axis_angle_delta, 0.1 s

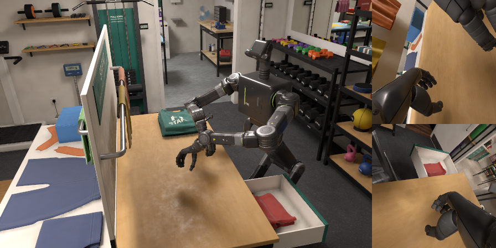R 380 -31 903, 14 -14 -98, -25 95 -17, 46, tips 15 17 124, 21 77 125, 4 77 125, -13 77 121, -27 79 109. L 562 47 904, 32 14 -94, -32 95 4, 45, tips 15 -17 124, 21 -77 126, 4 -77 125, -12 -77 121, -27 -79 109. Base. Camera 1221 1238 1837, -44 -78 -44, -86 50 -3

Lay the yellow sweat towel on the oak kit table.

right position: 0.0 0.0 0.0; gripper: 4.5; thumb: 0.0 0.0 0.0; index: 0.0 0.0 0.0; middle: 0.0 0.0 0.0; ring: 0.0 0.0 0.0; little: 0.0 0.0 0.0
left position: 0.0 0.0 0.0; gripper: 4.5; thumb: 0.0 0.1 0.0; index: 0.0 0.0 0.0; middle: 0.0 0.0 0.0; ring: 0.0 0.0 0.0; little: 0.0 0.0 0.0
base: 0.4 0.2 -5.8
